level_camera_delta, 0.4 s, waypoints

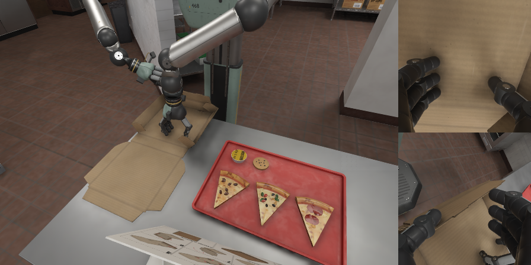R -153 518 908, 83 56 -3, 42 -66 -62, 61, tips 0 -40 145, 23 39 146, 0 39 147, -23 39 147. L -108 626 700, -1 100 0, 91 1 -41, 62, tips 0 40 145, 23 -39 147, 0 -39 147, -23 -39 147. Base. Camera 1526, -2 67 74, 100 3 0

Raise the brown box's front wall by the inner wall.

R489507475500500500498t500502500i500500500m500500500r500500500 L501510499500500500504t500503500i500497500m500498500r500497501 B500500500
